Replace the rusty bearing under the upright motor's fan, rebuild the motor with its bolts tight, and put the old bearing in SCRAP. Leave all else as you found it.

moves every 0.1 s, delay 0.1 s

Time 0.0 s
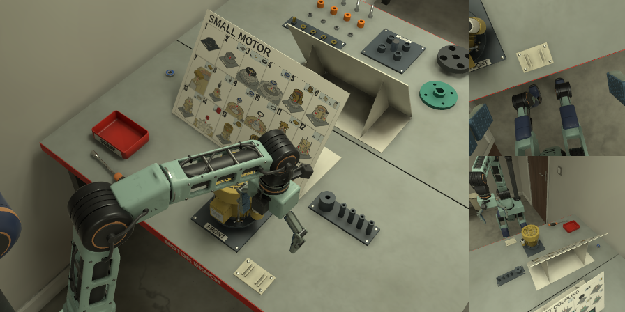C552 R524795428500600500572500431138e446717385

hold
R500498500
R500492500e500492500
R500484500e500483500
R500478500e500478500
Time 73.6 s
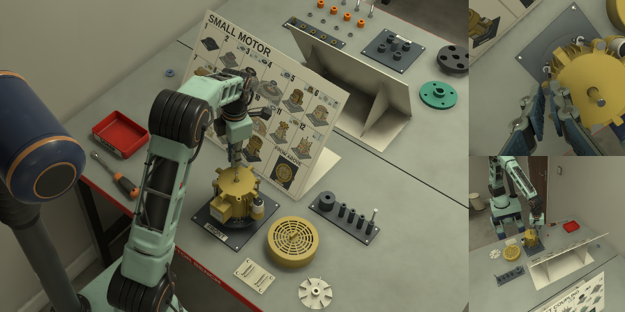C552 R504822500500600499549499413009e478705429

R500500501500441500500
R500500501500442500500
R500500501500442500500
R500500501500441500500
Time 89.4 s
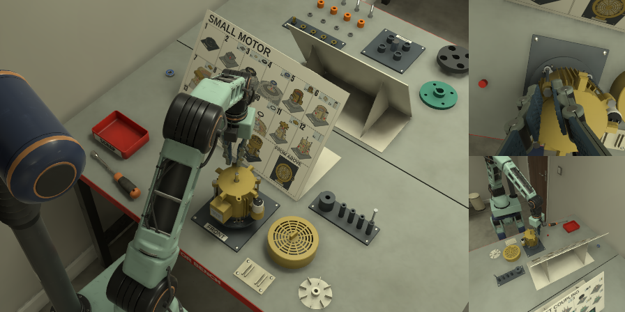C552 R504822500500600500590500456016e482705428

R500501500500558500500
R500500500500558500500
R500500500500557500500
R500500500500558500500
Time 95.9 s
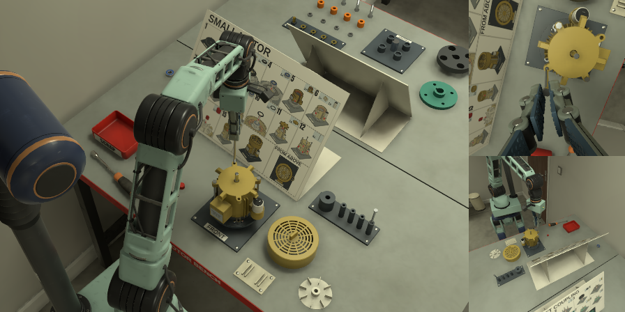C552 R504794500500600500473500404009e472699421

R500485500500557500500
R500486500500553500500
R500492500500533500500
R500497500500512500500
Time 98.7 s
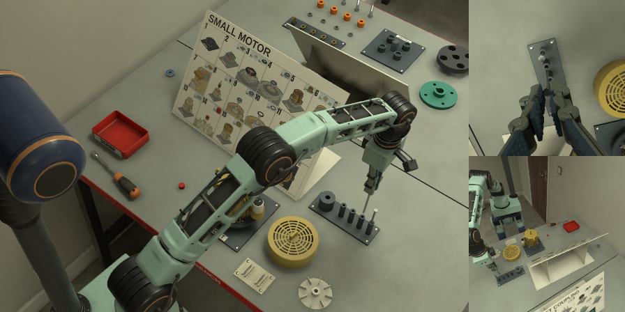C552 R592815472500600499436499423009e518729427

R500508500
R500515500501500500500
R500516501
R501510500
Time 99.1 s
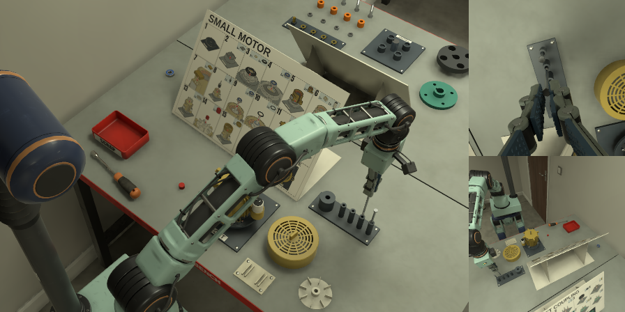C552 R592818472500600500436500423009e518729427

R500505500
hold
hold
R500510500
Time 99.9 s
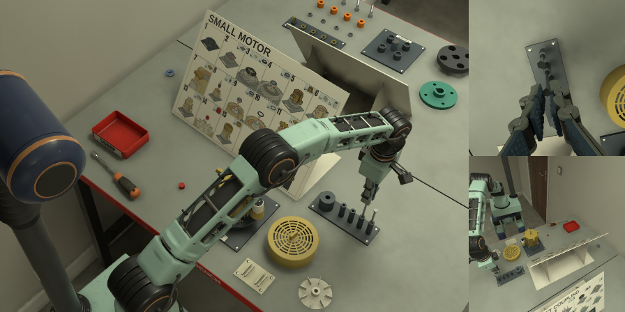C552 R592829472500600500436500423009e520733428

R500514500
R500507500
hold
hold
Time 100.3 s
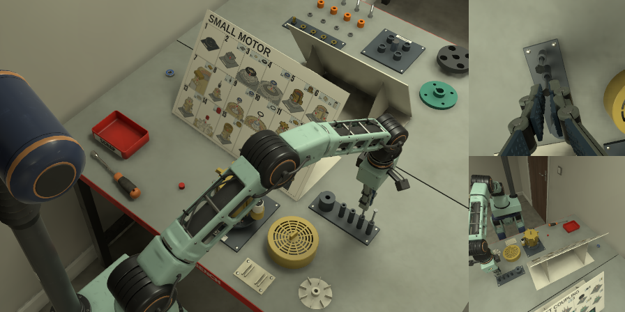C552 R592833472501600500436500423009e520734429

R500501500
R500500500500500500511
hold
hold
hold
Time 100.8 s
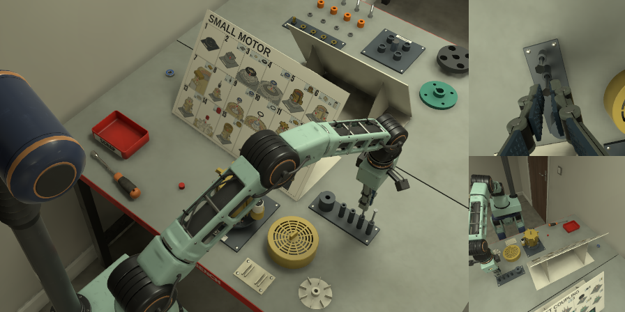C552 R592833472501600500436500423020e520733429

R500498500
R500493500
R499484500500501500500
R493466501500505500500
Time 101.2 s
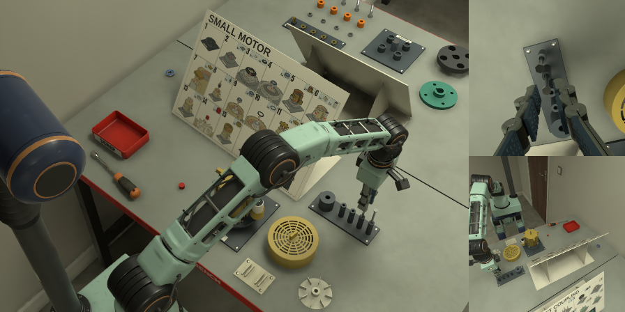C552 R592832472501600500436500423020e520733428

R483451504500509500500
R465454507500512500500
R449467510499513501500
R441481512499513501500
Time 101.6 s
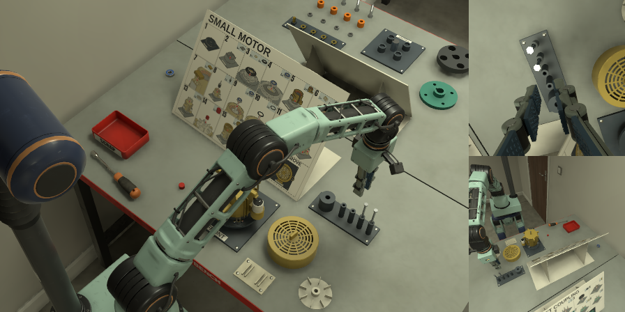C552 R581813474501600501426501433020e507718427

R436492513499512501500
R434498513500511500500e462473493
R435500513500510500500
R434500513500510501500
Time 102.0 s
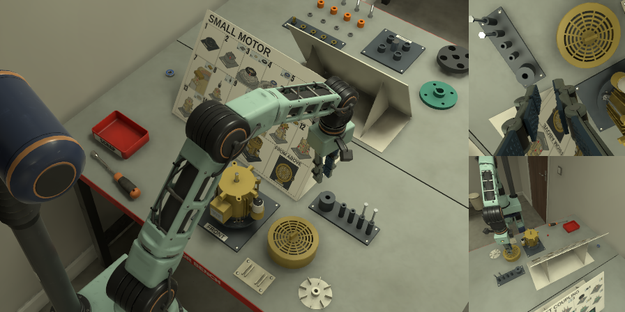C552 R553810480501600501415501447020e489705424

R436502512499511501500
R439509512499511501500
R443517512500511501500
R465524507500507501500
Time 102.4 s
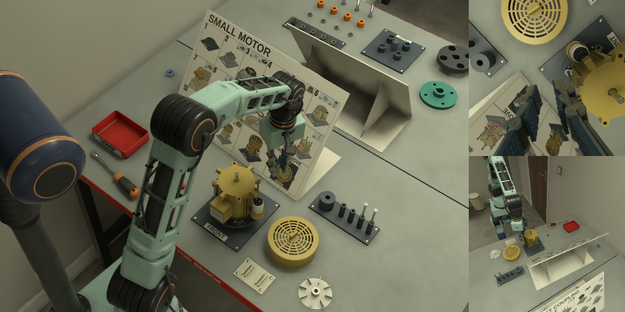C552 R526812485501600500408501462020e477701423

R488526502500503501500
R500522500
R501512500500500501480
R500505500
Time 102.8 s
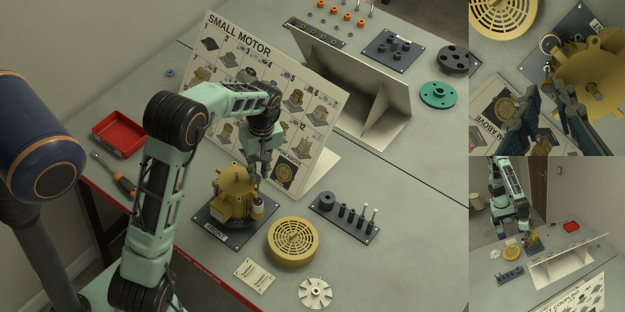C552 R520821487501600500406501466020e477702426

hold
hold
hold
hold
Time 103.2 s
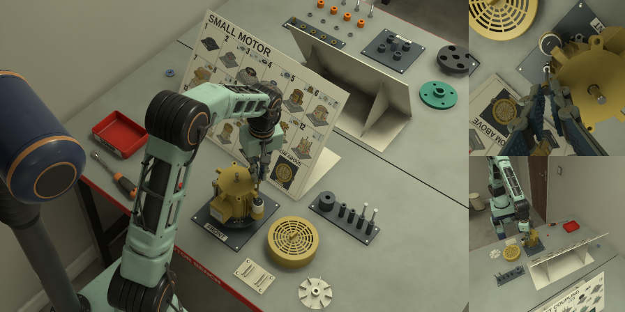C552 R520823487500600500406500466009e477703427

hold
hold
R500500499500475500500
R500500499500451500500
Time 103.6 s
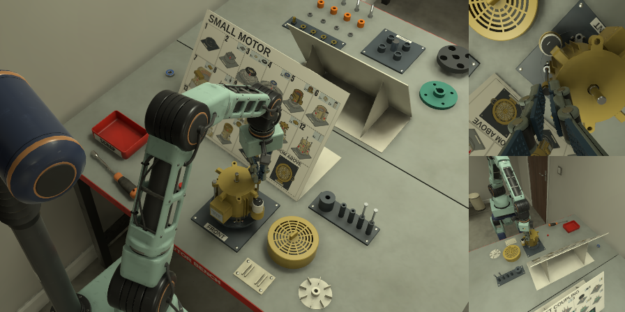C552 R520823487501600500412500453009e478703426

R500500499500443500500
R500500500500442500500
R500500500500441500500
R500500500500442500500
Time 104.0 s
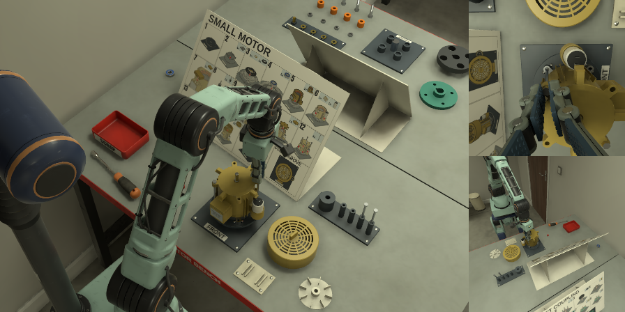C552 R520823486500600500478500402009e483702423

R500500500500441500500
R500500500499442500500
R500500500499441500500
R500500500500441500500
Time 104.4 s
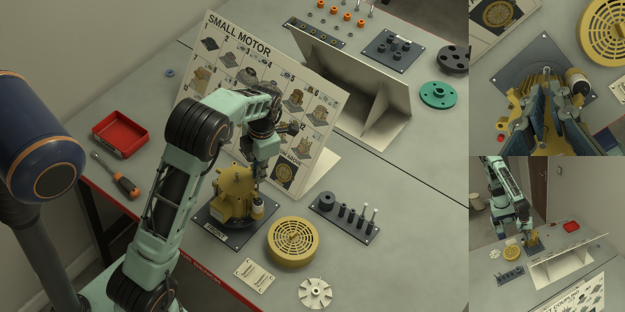C552 R520823486500600500561500421009e487703420

R500500501500442500500
R500500501500441500500e516503492
R500500501500440500500
R500500501500441500500
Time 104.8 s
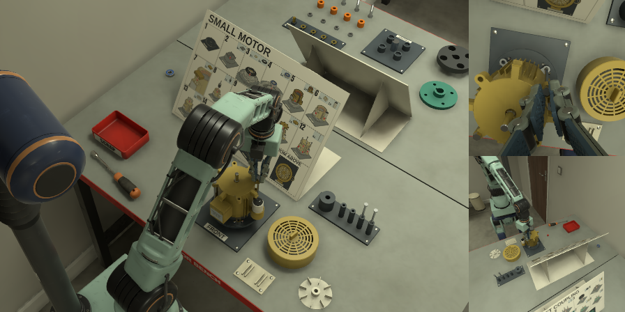C552 R520823486500600500599500485009e492703418

R500500501499441500500
R499500501499442500500
R499500501500442501500
R499500501500442501500
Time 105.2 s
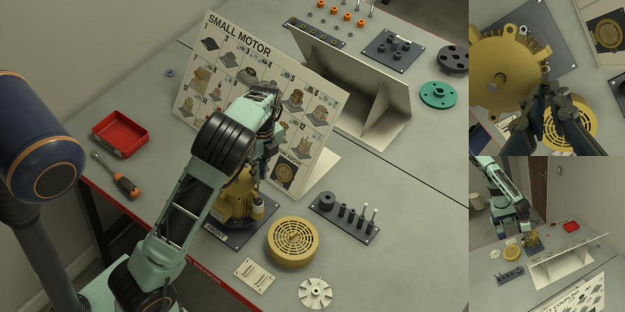C552 R521823486500600499575500567009e498705415

R499500501500441501500
R499500501500442501500
R499500500500442501500e519509490
R499500500500446500510
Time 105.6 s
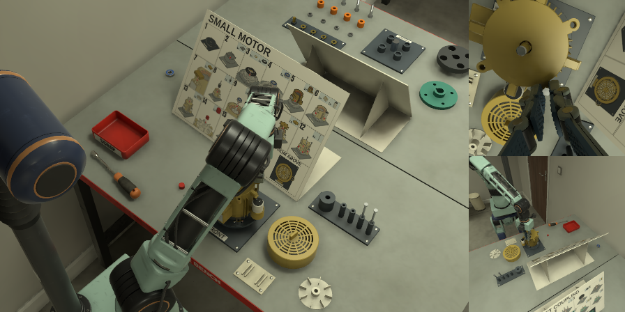C552 R521823486500600500497500600009e504707412

R499500500500465500507
R499501500500487501500
R500501500500498501500
hold
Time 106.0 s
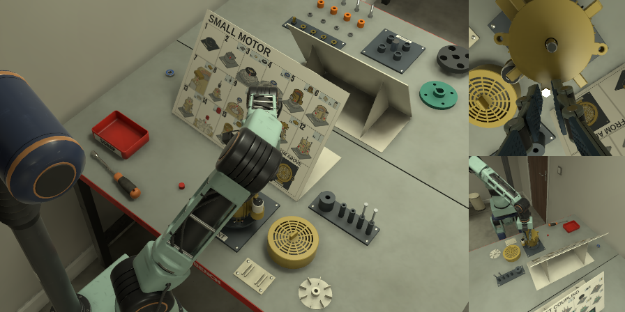C552 R520823486500600500456500590016e509710409

hold
hold
R500500500500525500500
R500500500500549500500
R500500500500557500500
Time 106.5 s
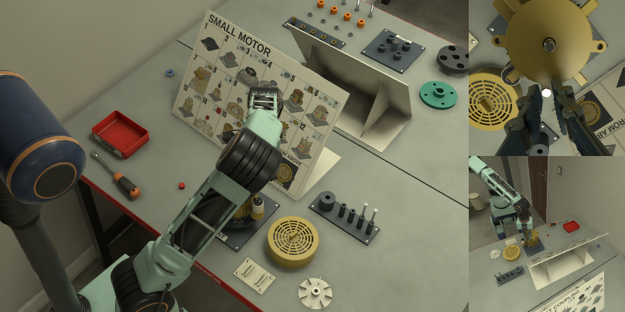C552 R520823486499600500480500598016e506708411

R500500500500558500500
R500500500500558500500
R500500500500558500500
R500500500500558500500
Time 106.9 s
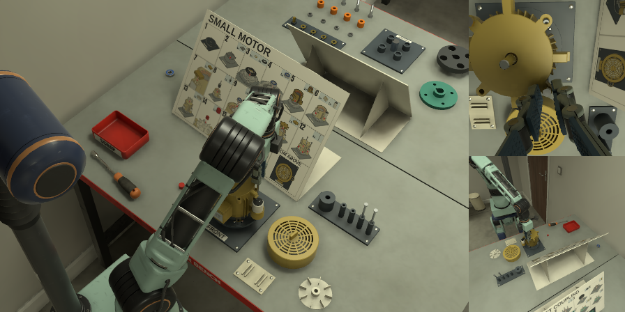C552 R520823486499600500552500585016e501706413

R500500500500557500500
R500500500500559500500
R500500500500559500500
R500500500500559500500
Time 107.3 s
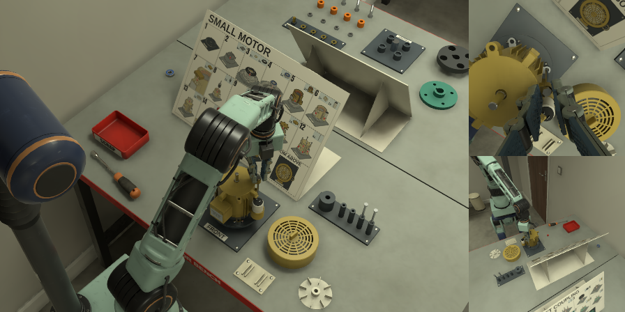C552 R520823486499600500600501504016e493704417

R500500500500558500500
R500500500500557500500
R500500500500558500500e491499506
R500500500500559500500
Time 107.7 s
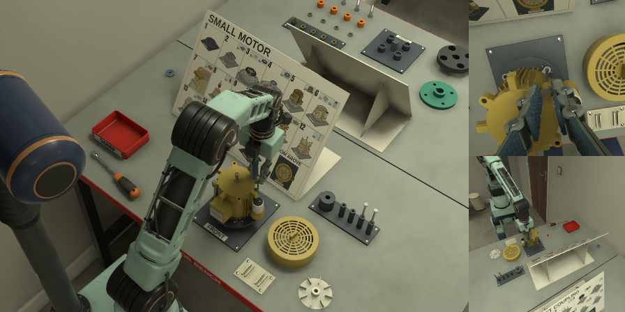C552 R520823486500600500575501434016e488703420

R500500500500558500500
R500500500500559500500
R500500500500558500500
R500500500500558500500
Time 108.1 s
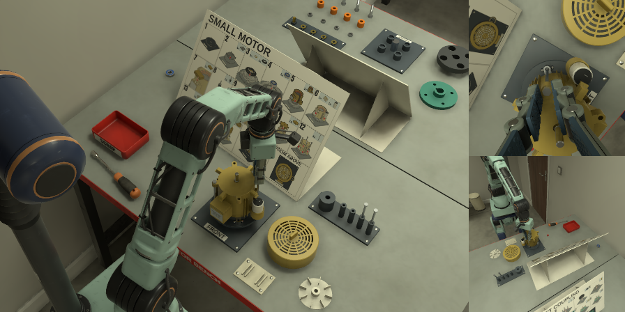C552 R520822486500600500497500400016e484702422

R500500500500557500500
R500500500500559500500
R500500500500559500500
R500500500500559500500
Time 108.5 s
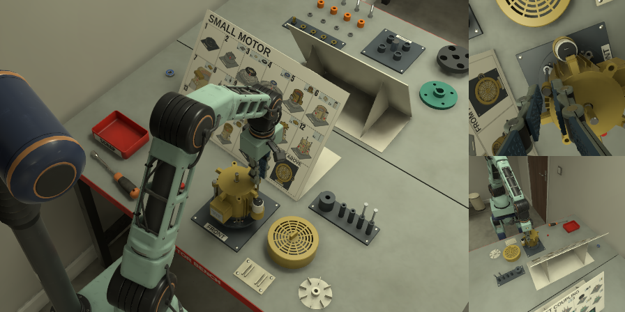C552 R520822487500600500422500437016e479703425

R500500500500553500484
R500500500500533500500
R500500500500512500500
R500500500500502500500
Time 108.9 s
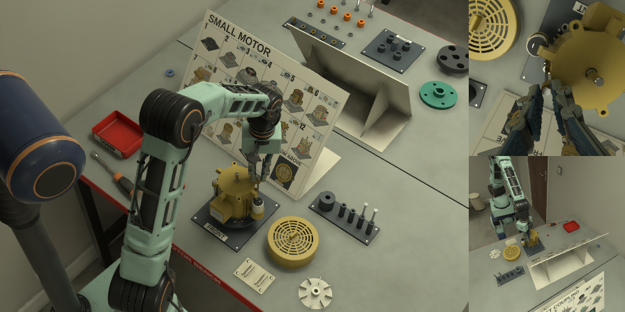C552 R520822487500600500400500505011e475703428

hold
hold
hold
hold
R500500500500476500500
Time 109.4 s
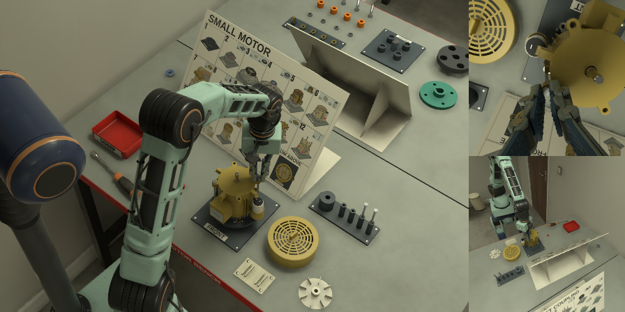C552 R520822487500600500400500506009e474703428

R500500500500451500500
R500500500500442500500
R500500500500442500500
R500500500500443500500
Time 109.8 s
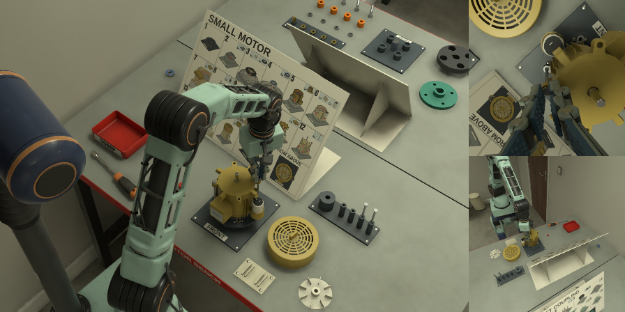C552 R520822487500600500413500451009e478703426

R500500500500443500500
R500500500500441500500e514500491
R500500500500443500500
R500500500500442500500
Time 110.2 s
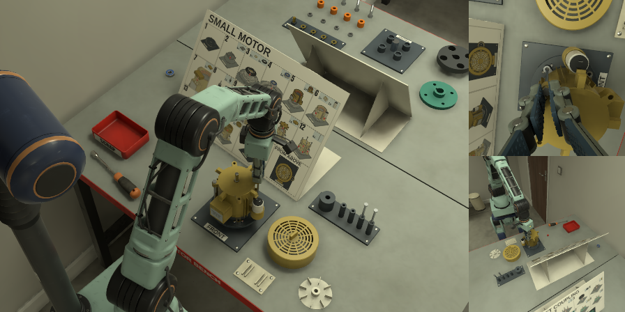C552 R520822486500600500481500402009e483702423

R500500500500442500500
R500500500500442500500
R500500501499442500500
R500500501499441500500
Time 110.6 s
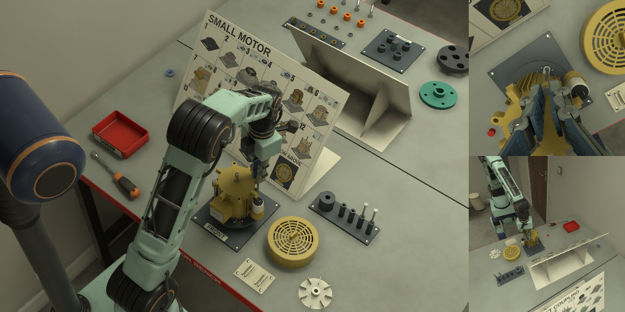C552 R520822486500600500571500429009e489703419

R500500501500443500500
R500500501501442500500
R500500501500441500500e516503491
R500500501500442500500
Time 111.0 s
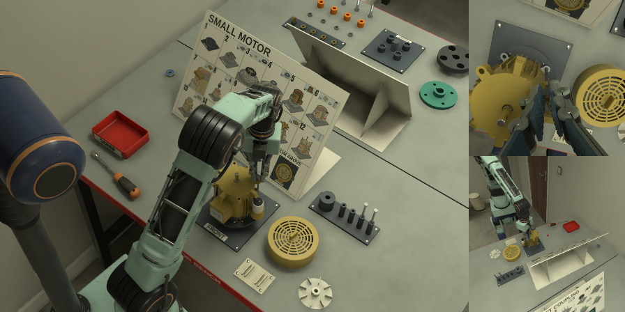C552 R520822486500600500600500498009e493704417

R500500501500442501500
R499500501500443501500
R499500501500442500500
R499500501500443500500
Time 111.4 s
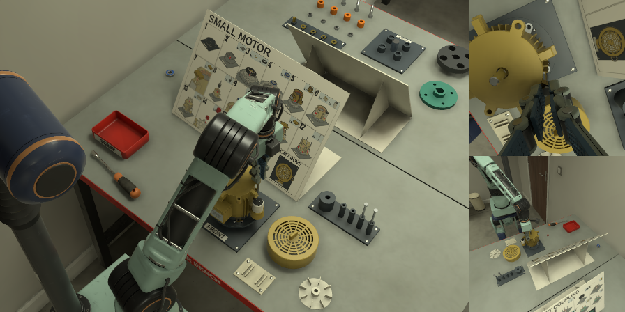C552 R521822486500600500557500582009e501706413

R499500500500443500500
R499500500500442501500
R499500500500444501510
R499500500500465501507
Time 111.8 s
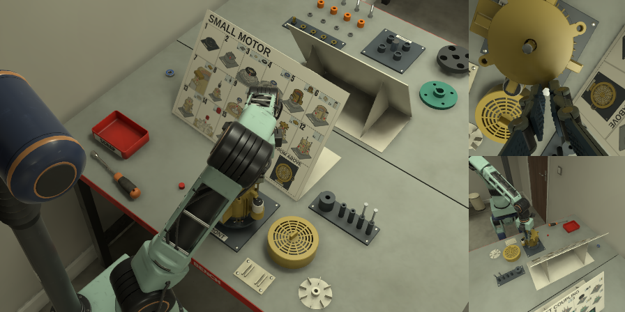C552 R521822486500600500486500599009e506708410

hold
R500501500500499500500
hold
hold
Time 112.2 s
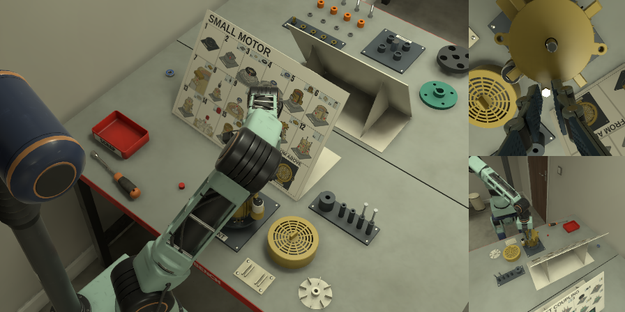C552 R520822486499600500456500590016e508709409

R501500500500500500500
hold
R500500500
R500500500500504500500
R500500500500524500500
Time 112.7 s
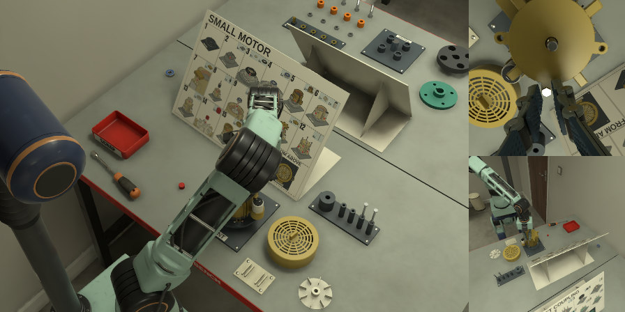C552 R520822486500600500459500591016e508709409

R500500500500546500500
R499499500500556500500
R499500500500559500500
R500500500500558500500
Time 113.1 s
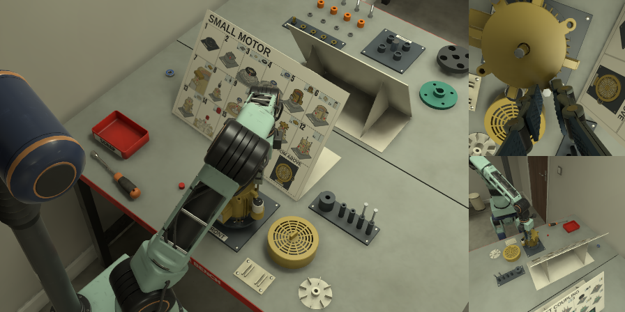C552 R520822486500600500533500594016e502706413

R500500500500558500500
R500500500500558500500e488496506
R500500500500558500500
R500500500500558500500
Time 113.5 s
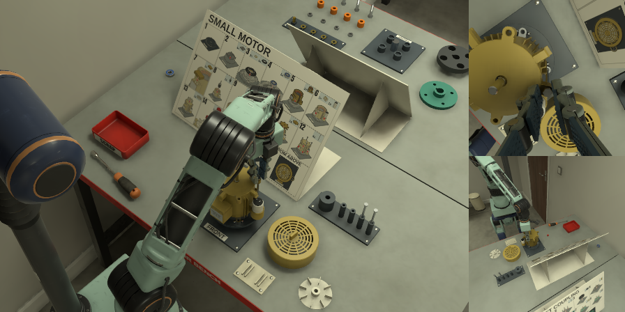C552 R520823486499600500589500546016e497705415

R500500500500558500500
R500500500500558500500
R500499500500559500500
R500500500500559500500
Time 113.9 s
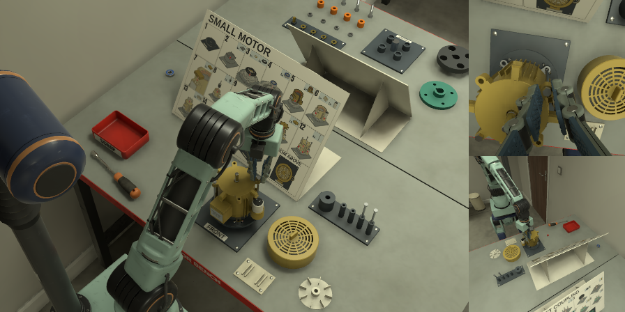C552 R520822486500600500592500461016e492703418

R500500500500558500500
R500500500500559500500
R500500500500558500500
R500500500500559500500
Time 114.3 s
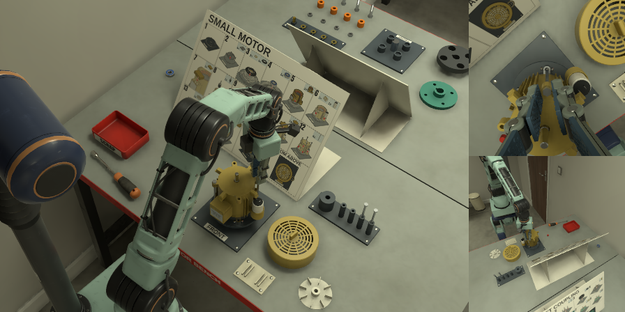C552 R520822486500600500529500404016e486703421

R500500500500558500500
R500500500500557500500
R500500500500558500500
R500500500500557500500
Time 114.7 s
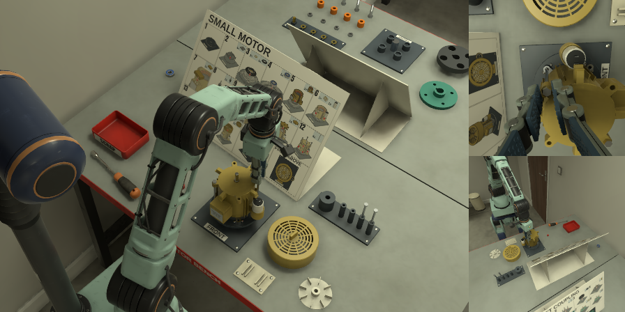C552 R520822487500600500437500422016e480703425

R499500500500558500500
R499500500500558500500
R500501500500554499484e491501505
R501501500500534499500
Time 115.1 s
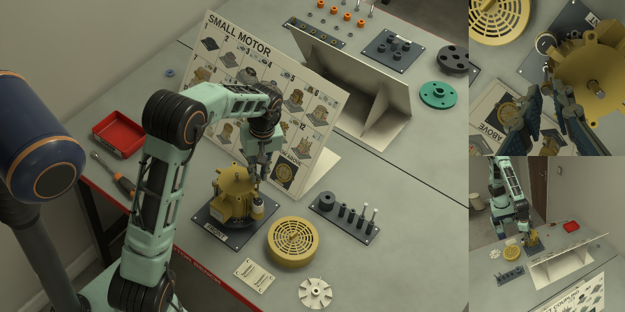C552 R520822487501600500400501496016e475703428

R500500500500512500500
hold
hold
hold
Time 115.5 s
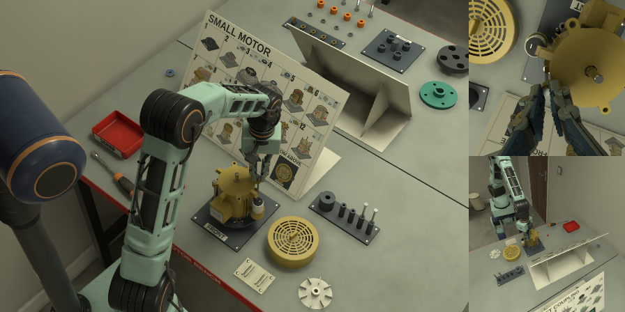C552 R520822487501600500400501507009e475703428

hold
hold
R500499499500475500500
R500499499500451500500
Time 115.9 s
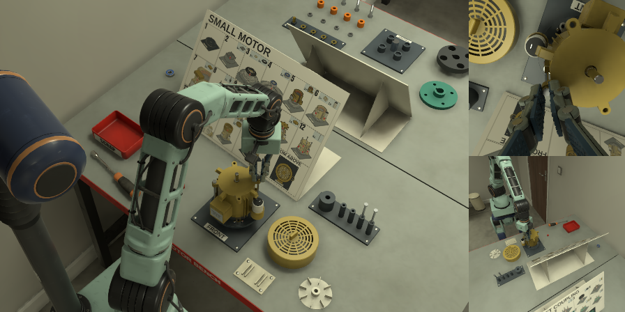C552 R520822487501600500400501502009e475703428

R500499500500443500500
R500499500500442500500
R500499500500441500500
R500499500500442500500
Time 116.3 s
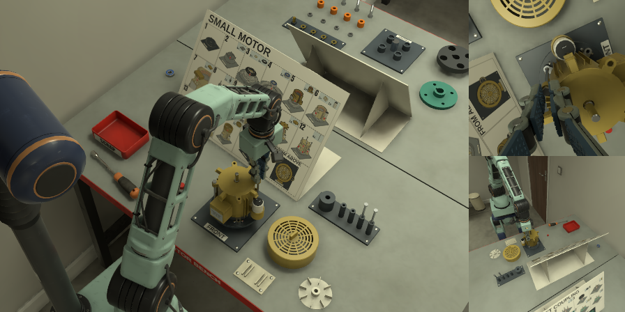C552 R520822487500600500433501426009e479702425

R500499500499443500500
R500499500499443500500
R500499500500441500500
R500499500500441500500
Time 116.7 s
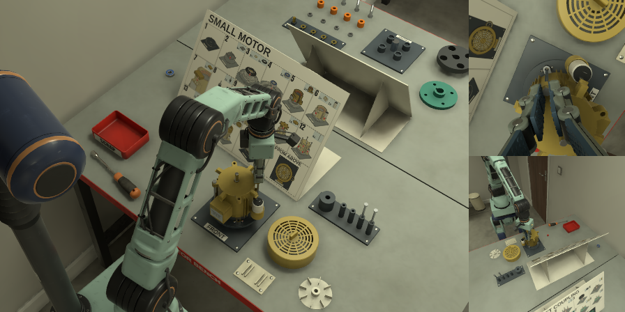C552 R520822486500600500513500401009e484702422

R500500500500441500500
R500500501500442500500
R500500501500441500500e516503492
R500500501500442500500
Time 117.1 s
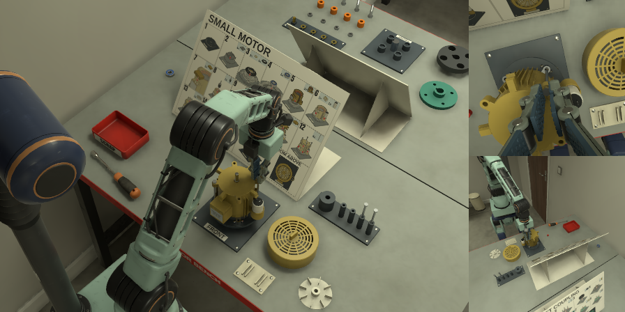C552 R520822486500600500584500446009e488703419

R500500501500442500500
R500500501499442500500
R500500501499442500500
R499500501500442501500
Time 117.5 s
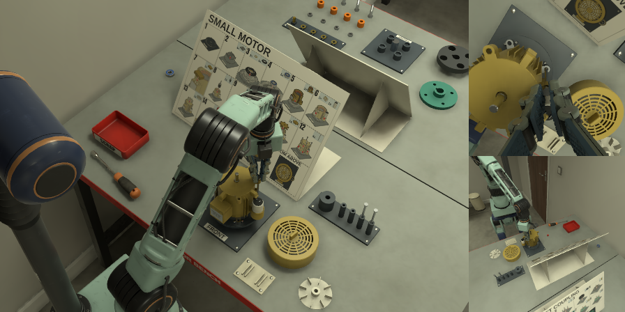C552 R520822486500600499595500530009e495704416

R499500501500442501500
R499500501500442501500
R499500501500441500500
R499500501500441500500
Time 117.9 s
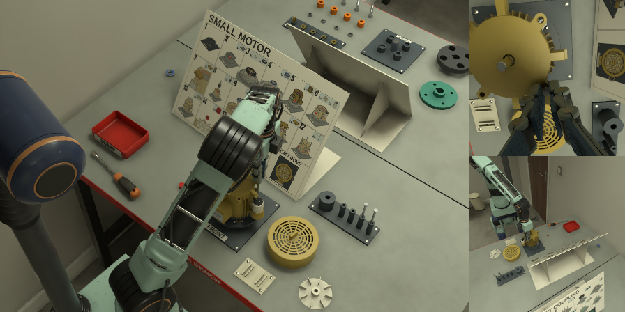C552 R521822486500600500539500592009e501706413

R499500500500441501500
R499500500500445501510e520510491
R499500500500467501507
R499500500500487500500
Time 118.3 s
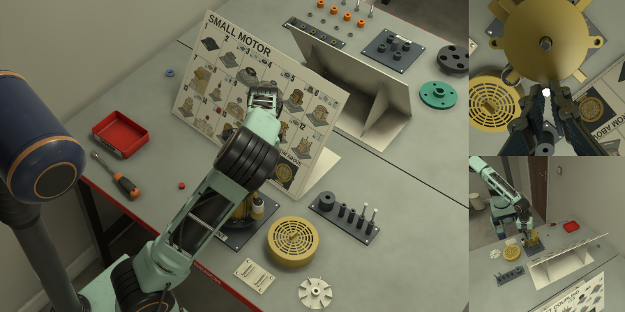C552 R520822486500600500460500592014e508709410

R500500500500498500500
hold
hold
hold
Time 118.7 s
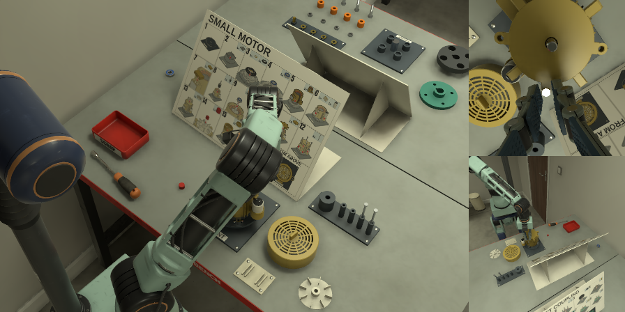C552 R520822486500600500456500590016e509710409

hold
R500501500500525500500
R500501500500549500500
R499500500500557500500
R500499500500557500500
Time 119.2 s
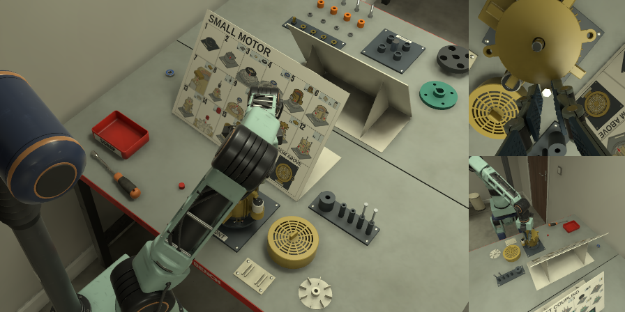C552 R520823486500600500491500600016e506708411

R501499500500559500500
R500500500500559500500
R500500500500558500500
R500500500500558500500
